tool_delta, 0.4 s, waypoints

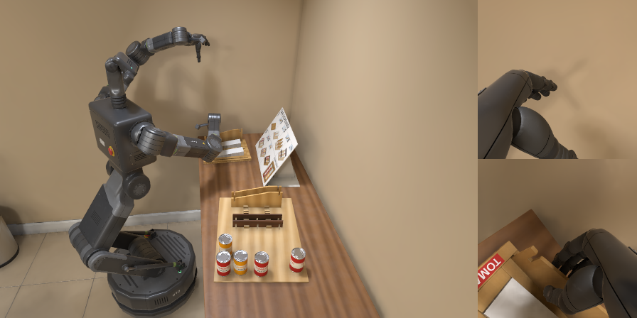R -148 1004 1732, 16 98 14, -34 -8 94, 20, tips 15 29 124, 20 65 126, 3 64 126, -12 62 121, -28 63 109. L -183 477 1719, 19 87 46, -33 50 -80, 96, tips 15 12 123, 21 -106 124, 4 -106 125, -13 -107 122, -28 -104 102. Base. Camera 1843, 1 56 83, 100 -1 0

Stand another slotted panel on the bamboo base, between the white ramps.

R498501490501498500501t500500500i501500500m500501500r500502500l501503500 L500500500499500501500 B500500500
